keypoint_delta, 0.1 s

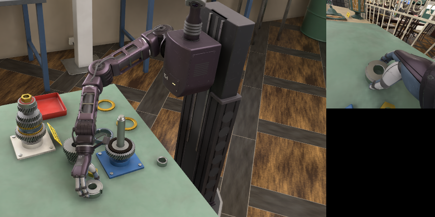R -148 974 875, 41 88 -23, -42 -4 -91, 63, tips 13 3 105, 20 78 106, 5 78 105, -9 36 47, -18 35 43. Base. Camera 992, 6 58 81, 100 -10 0

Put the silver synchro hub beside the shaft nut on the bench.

R500502501495499488506500511t501505500i500498500m500498500r500500500l501499501 B500500500
